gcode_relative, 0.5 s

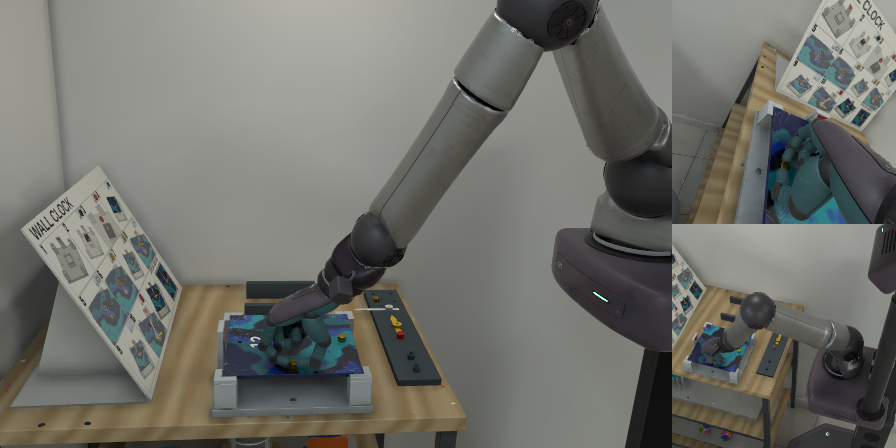R 555 -8 894, 0 0 -100, 94 -35 0, 3, tips 18 33 107, 18 57 108, 7 45 63, -10 43 56, -22 41 51. Base. Camera 599 790 1352, -12 -95 -28, -99 11 4

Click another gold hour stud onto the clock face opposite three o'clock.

G91 G1 X-0.8 Y0.2 Z-1.6 A0.0 B0.0 C0.0 S0.0
M100 (thumb) -1.3 -8.8 4.7
M100 (index) -2.1 9.1 5.7
M100 (middle) 0.0 0.9 -0.7
M100 (ring) 0.1 -1.2 1.3
M100 (little) -0.4 0.0 0.1
